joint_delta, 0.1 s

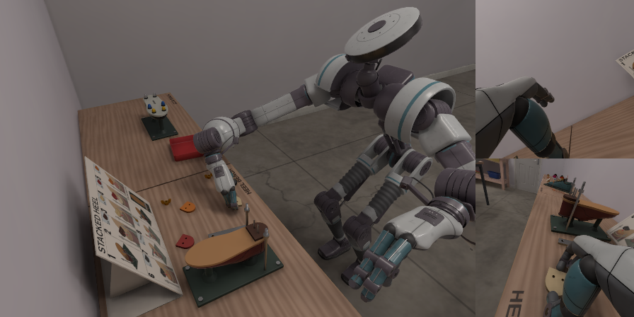R joints 91 32 -49 95 86 -80 -14, 731 -21 5, -26 9 -96, 36 93 -1, 29, tips 23 24 137, 24 92 138, 9 55 86. L joints 52 61 18 117 44 -63 24, 743 562 280, 61 10 -78, -78 -11 -62, 119, tips 21 14 152, 30 -130 154, 6 -130 154. Torso joints 288. Base. Camera 1097 730 761, -38 -74 -56, -88 47 -3

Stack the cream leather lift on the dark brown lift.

R504500502501502496503498t500502500i500498500m500500500 Lt500500500i500500500m500500500 B500500500
